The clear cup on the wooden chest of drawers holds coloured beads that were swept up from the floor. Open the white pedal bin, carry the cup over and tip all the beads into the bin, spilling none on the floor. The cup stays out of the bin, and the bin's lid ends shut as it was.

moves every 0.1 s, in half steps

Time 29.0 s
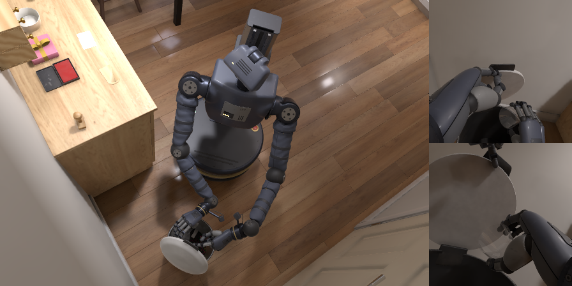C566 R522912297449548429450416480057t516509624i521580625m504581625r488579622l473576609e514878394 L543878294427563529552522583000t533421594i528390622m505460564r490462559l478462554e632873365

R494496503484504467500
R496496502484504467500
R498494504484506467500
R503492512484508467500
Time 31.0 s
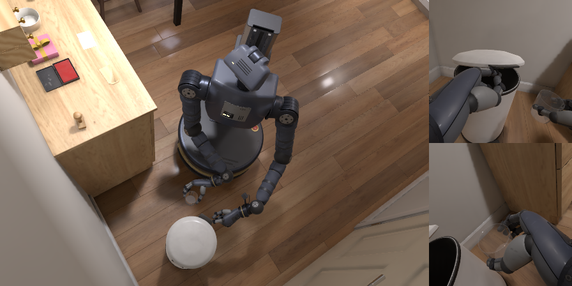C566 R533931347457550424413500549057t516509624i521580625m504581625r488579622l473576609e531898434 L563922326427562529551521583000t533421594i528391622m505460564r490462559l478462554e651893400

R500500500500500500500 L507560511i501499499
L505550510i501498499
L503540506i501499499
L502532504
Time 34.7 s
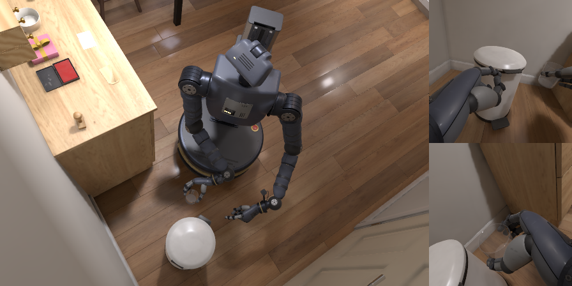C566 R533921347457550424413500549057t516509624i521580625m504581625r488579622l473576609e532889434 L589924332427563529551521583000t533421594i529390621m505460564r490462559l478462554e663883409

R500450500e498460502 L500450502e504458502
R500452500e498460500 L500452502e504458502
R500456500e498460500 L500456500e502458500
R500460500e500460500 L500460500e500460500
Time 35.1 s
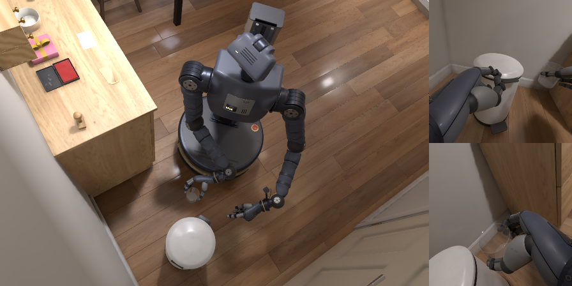C566 R533910347457550424413500549057t516509624i521580625m504581625r488579622l473576609e531880435 L589913333428563529551521583000t533421594i529390621m505460564r490462559l478462554e664873410

R500462500e500460500 L500460500e498460500
R500460500e500460500 L500460500e498460500
R500458500e500460500 L500460500e500460500
R500460500e500460500 L500462500e500460500
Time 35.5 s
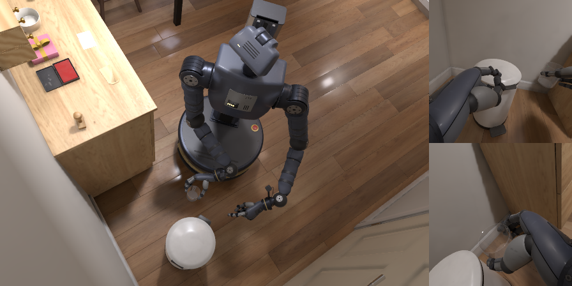C566 R533901347457550424413500549057t516509624i521580625m504581625r488579622l473576609e531871435 L589905332428563529552521583000t533421594i529390621m505460564r490462559l478462554e664865410

R500464500e500460500 L500462500e498460500
R500462500e500460500 L500460500e500460500
R500460500e500460500 L500460500e500460500
R500460500e500460500 L500462500e500460500
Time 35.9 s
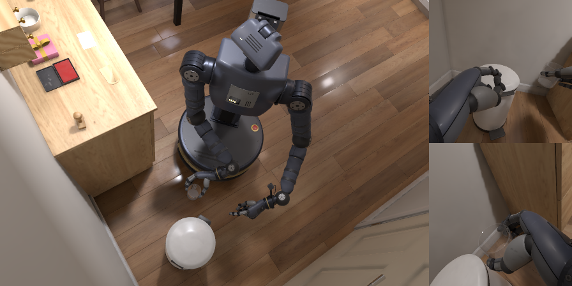C566 R533894347457550424413500549057t516509624i521580625m504581625r488579622l473576609e531862434 L589897332428563529552521583000t533421594i529390621m505460564r490462559l478462554e664856410

R500458500e500460502 L500458500e500460500
R500458500e500460502 L500458500e500460500
R500460502e500460500 L500460500e500460500
R500462500e500460500 L500462500e500460500
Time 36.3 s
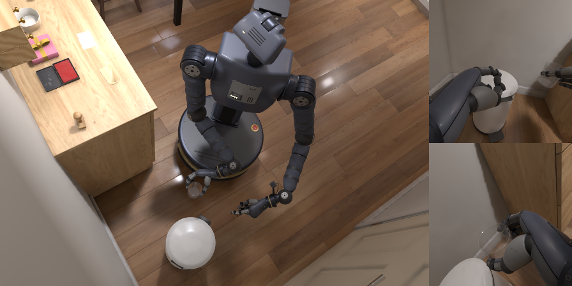C566 R533884347457550424413500549057t516509624i521580625m504581625r488579622l473576609e531853435 L589887332428563529552521583000t533421594i529390621m505460564r490462559l478462554e664847410

R500462500e500460500 L500462500e500460500
R500460500e500460500 L500462500e500460500
R500460500e500460500 L500460500e498460500
R500458500e500460500 L500456500e500460500
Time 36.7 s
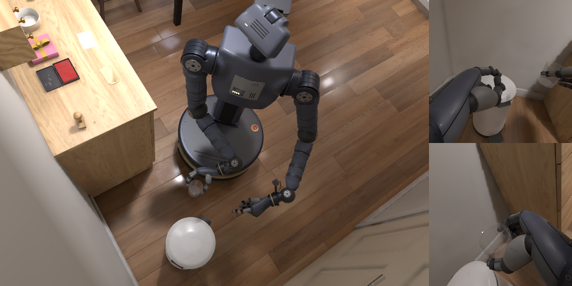C566 R533876347457550424413500549057t516509624i521580625m504581625r488579622l473576609e532845435 L589880332428563529552521583000t533421594i529390621m505460564r490462559l478462554e664838410

R500458500e500460500 L498458500e500460500
R500460500e500460500 L500462500e500460500
R500462500e500460500 L500462500e500460500
R500460500e500460500 L500458500e500460500
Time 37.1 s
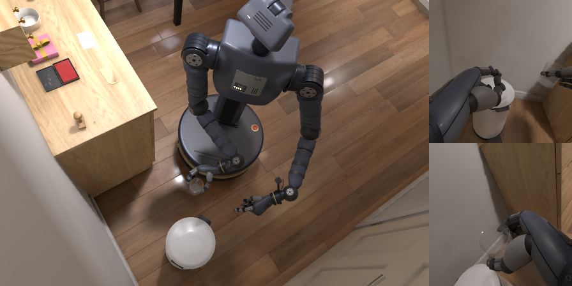C566 R533866347457550424413500549057t516509624i521580625m504581625r488579622l473576609e532836435 L589870332427563529551521583000t533421594i529390621m505460564r490462559l478462554e664829410

R500460500e500460500 L500460500e500460500
R500460500e500460500 L500460500e500460500
R500462500e500460500 L500462500e500460500
R500462500e500460500 L500460500e500460500
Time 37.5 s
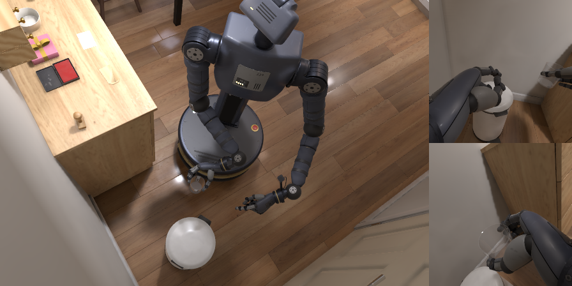C566 R533858347457550424413500549057t516509624i521580625m504581625r488579622l473576609e532827435 L589861332427563529551521583000t533421594i529390621m505460564r490462559l478462554e664821410

R500460500e500460500 L500460500e500460502
R500460500e500460500 L500460500e500460502
R500460500e500460500 L500460500e500460502
R500460500e500460500 L500460500e500460502
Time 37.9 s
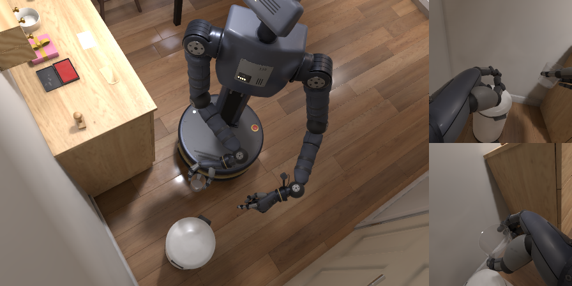C566 R533850347457550424413500549057t516509624i521580625m504581625r488579622l473576609e532818434 L589853332428563529551521583000t533421594i529390621m505460564r490462559l478462554e664812410

R500460500e500460500 L500460500e500460500
R500458502e498460502 L498460502e500460500
R500460502e500460500 L498462500e500460500
R498460500e500460500 L500460500e500460500
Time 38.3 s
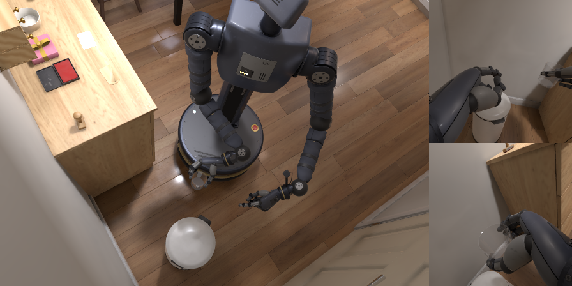C566 R533840347457550424413500549057t516509624i521580625m504581625r488579622l473576609e531809435 L588843332428563529552521583000t533421594i529390621m505460564r490462559l478462554e664803410

R498462500e500460500 L500460500e498460500
R500466500e500458500 L500466500e496460500
R500474500e502460498 L500474500e494464501
R500478500e502472500 L500480500e498474500
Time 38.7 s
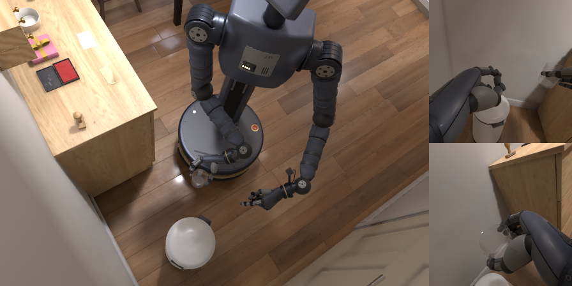C566 R533833347457550424413500549057t516509624i521580625m504581625r488579622l473576609e532800434 L588836332428563529552521583000t533421594i529390621m505460564r490462559l478462554e663794410

R500486500e500484500 L500484500e500484500
R500492500e500494500 Le502492502
hold
hold
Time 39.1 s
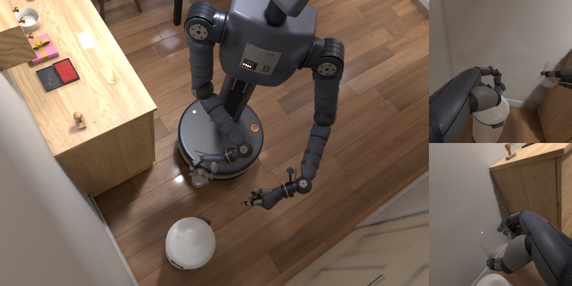C566 R533831347457550424413500549057t516509624i521580625m504581625r488579622l473576609e532798434 L588834332427563529551521583000t533421594i529390621m505460564r490462559l478462554e663792409

hold
R483486506500496500500e468504505
R461474512500494500500e439508517
R436462519500490500500e434510543
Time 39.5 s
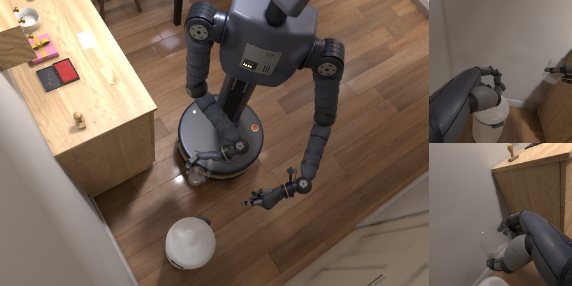C566 R528827349460550423411500546057t516509624i521580625m504581625r488579622l473576609e525799436 L589834332427562529552521583000t533421594i529390621m505460564r490462559l478462554e663792409

R420452523500488500500e428508560
R412446526500486500500e416500557
R412444526500486500500e413494556
R412444526500486500500e437492565
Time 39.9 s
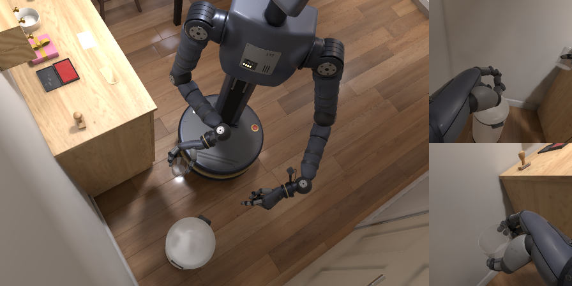C566 R509816354469550419407500536057t516509624i521580625m504581625r488579622l473576609e508799449 L588834332427562529552521583000t533421594i529390621m505460564r490462559l478462554e663792409

R412446526500488500500e460490575
R412448528498488502500e449482570
R411448530498486502500e424470560
R411452534500486500500e410458558
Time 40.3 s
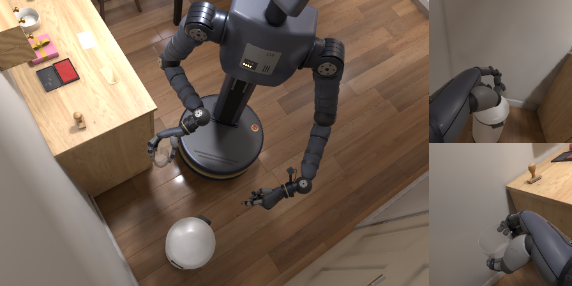C566 R492806359477550417404500527057t516509624i521580625m504581625r488579622l473576609e495795464 L589834332427562529552521583000t533421594i529390621m505460564r490462559l478462554e663792409

R412456538500488500500e406446560
R414458543498488500500e405432567
R415462549498486502500
R415468555500486502500e425404587
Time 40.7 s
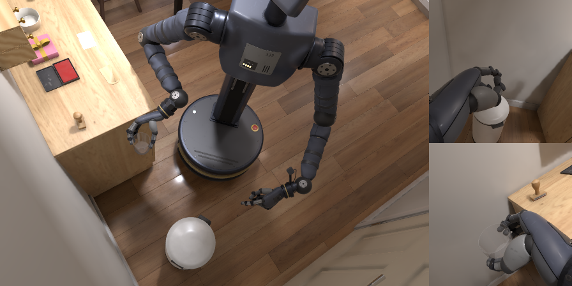C566 R471796370487550414401499515057t516509624i521580625m504581625r488579622l473576609e474780478 L588834332427562529552521583000t533421594i529390621m505460564r490462559l478462554e663792409

R418472559500486500500e463408601
R422478565500486500500e504420610
R425484572500488500500e536432611
R428492578500488500500e561444604
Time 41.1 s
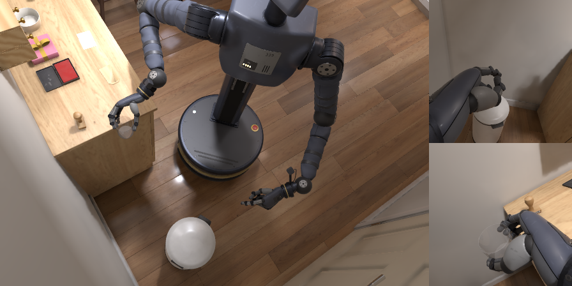C566 R455792385497550413400501504057t516509624i521580625m504581625r488579622l473576609e472762501 L588834332427562529552521583000t533421594i529390621m505460564r490462559l478462554e663792409

R430496582500488502500e576454592
R433500586500490502500e579460576
R439504583500490502500e567464557
R451504570500492500500e546472539
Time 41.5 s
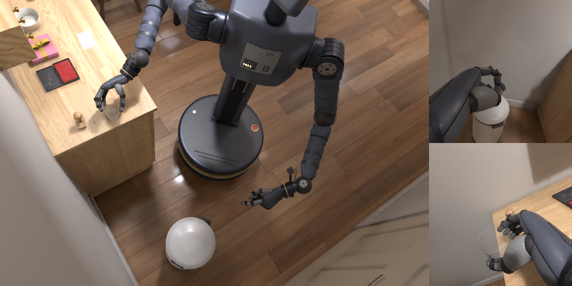C566 R441792403504551414400500495057t516509624i521580625m504581625r488579622l473576609e487751518 L589834332427562529552521583000t533421594i529390621m505460564r490462559l478462554e663792409

R461504552500494500500e533484525
R467504544500494500500e532496515
R470504541500494500500e531504509
R477504533498496500500e523506506
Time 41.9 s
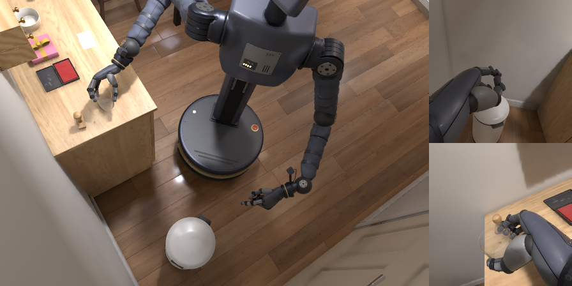C566 R434793412508550414400500491057t516509624i521580625m504581625r488579622l473576609e494749522 L588834332428563529552521583000t533421594i529390621m505460564r490462559l478462554e663792409

R483508526498496500500e514506502
R484510524500496500500e510504501
R484508522e508502501
R484508522502496500500e506502501
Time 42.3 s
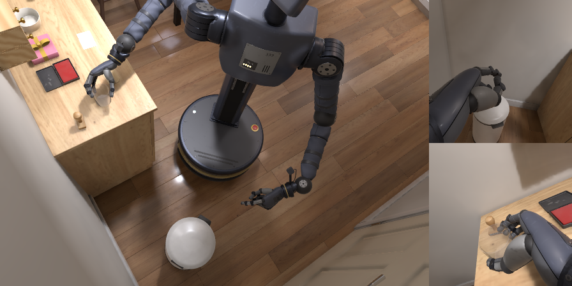C566 R431795417510550414401500488057t516509624i521580625m504581625r488579622l473576609e496750523 L588834332428563529552521583000t533421594i529390621m505460564r490462559l478462554e663792409

R486516520e500502500
R491536513e493506495
R497546506e505526489
R498536502e519540486
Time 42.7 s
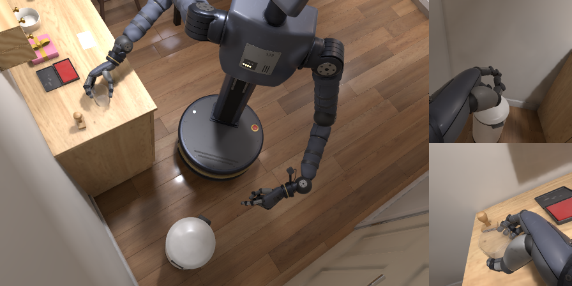C566 R429802420511550414401501487057t516509624i521580625m504581625r488579622l473576609e497752522 L588834332428563529552521583000t533421594i529390621m505460564r490462559l478462554e663792409

R500518500e521536488
R502506500e512516495
Re502502500
Re498498500
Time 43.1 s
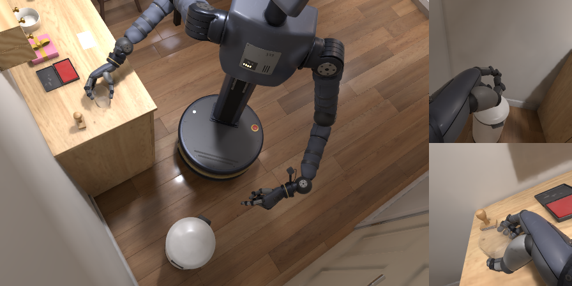C566 R429804420511550414401500487057t516509624i521580625m504581625r488579622l473576609e499757520 L589834332428563529552521583000t533421594i529390621m505460564r490462559l478462554e663792409

R500500500500498500500e498500500
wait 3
Rt500512500i500494500m500496500r500499500
Rt500502500i500499500m500499500
Rt500499500i500501500m500501500r500501500l500501500
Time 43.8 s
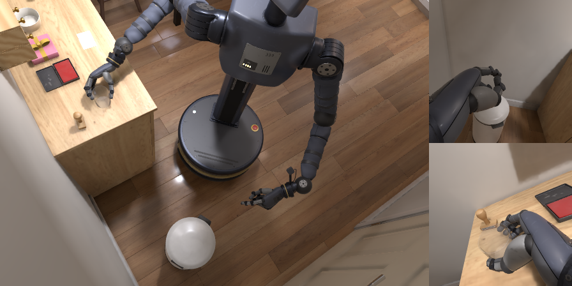C566 R429804420512550414401500486057t516508624i521580625m504581625r488579622l473576609e499757520 L588834332428563529552521583000t533421594i529390621m505460564r490462559l478462554e663792409

Rt500498500i500502500m500503500r500503500l500503500
Rt500497500i500504500m500504500r500504500l500505500
Rt500495500i500508500m500506500r500509500l500509500
Rt500491500i500512500m500511500r500514500l500515498
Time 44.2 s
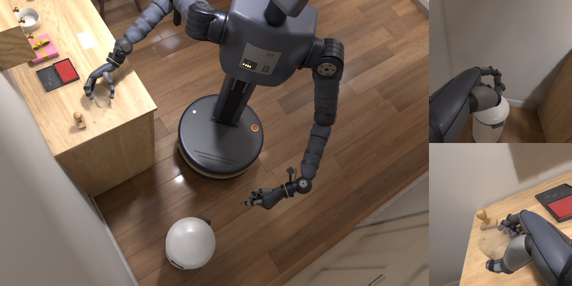C566 R429804420512550414401500486066t516504624i521586626m504586625r488584622l472583609e499757520 L588834332428563529552521583000t533421594i529390621m505460564r490462559l478462554e663792409

Rt500494500
hold
Rl500503499
R498498502t499494500i500507500m500507500r500507500l500507497
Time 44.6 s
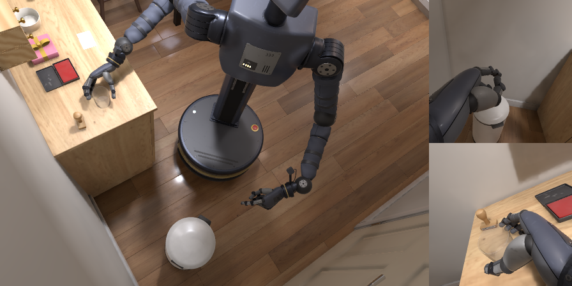C566 R429804420512550414401500486081t516498624i521595626m503594625r488595622l472595607e499757520 L588834332428563529552521583000t533421594i529390621m505460564r490462559l478462554e663792409

R499494508t500490498i500509499m501512500r500511500l500509495
R498490518t500491498r500510500e530516499
R497482530i500505499m500505500e546526495
R494474541t500498500l499504498e552528494
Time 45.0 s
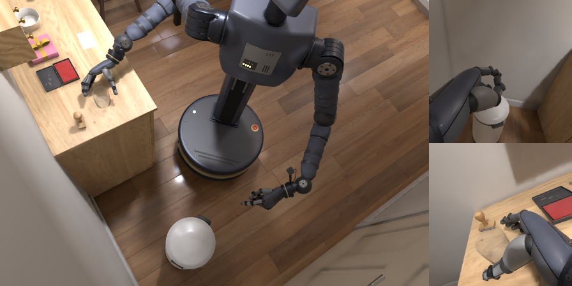C566 R429801424512550414401500486096t515488623i521604624m504606625r487607622l473601604e505760520 L588834332428563529552521583000t533421594i529390621m505460564r490462559l478462554e663792409

R493470547e551528492
R494466553e546520493
R492458559
R492456557
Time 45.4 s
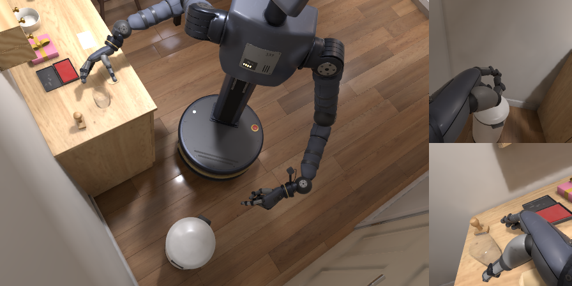C566 R427794435512550414401500486096t515488623i521606624m504606625r487607622l472604602e514763520 L588834332428563529552521583000t533421594i529390621m505460564r490462559l478462554e663792409

R495464547
R495476531e514502500
R497490512
R500498502
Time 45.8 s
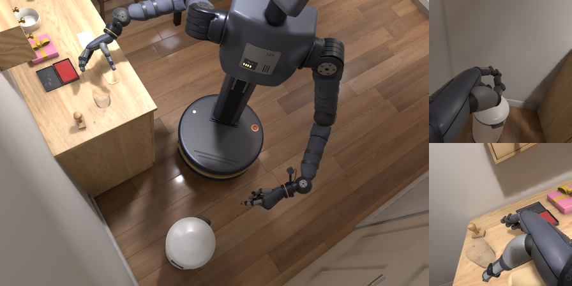C566 R426788442512550414401500486096t515488623i521606624m504606625r487607622l472604602e517762520 L588834332427563529552521583000t533421594i529390621m505460564r490462559l478462554e663792409

hold
hold
hold
hold
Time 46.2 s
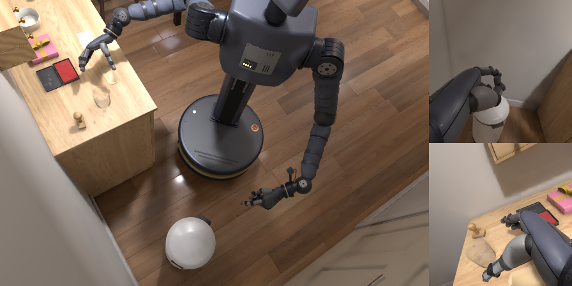C566 R426788442512550414401500486096t515488623i521606624m504606625r487607622l472604602e517762520 L588834332428563529552521583000t533421594i529390621m505460564r490462559l478462554e663792409

hold
hold
hold
hold
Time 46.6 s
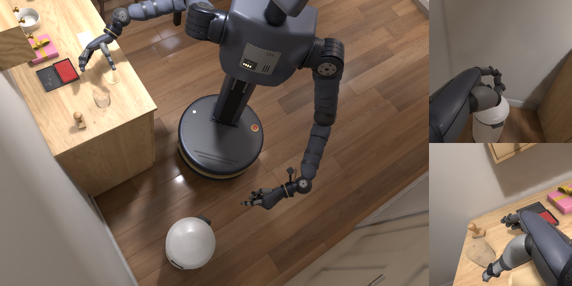C566 R426788442512550414401500486096t515488623i521606624m504606625r487607622l472604602e517762520 L588834332428563529552521583000t533421594i529390621m505460564r490462559l478462554e663792409

done
